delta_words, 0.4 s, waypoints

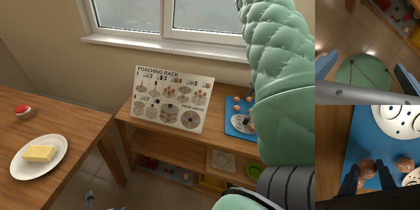R 585 582 684, -27 96 -5, 18 0 -98, 35. L -201 746 130, 12 93 35, 97 -18 14, 110. Base. Camera 1438, 0 68 73, 100 0 0

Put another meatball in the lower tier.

R left 27 up 43 near 75 ccw 7 close 3 L left 1 tipaway 0 B500500500
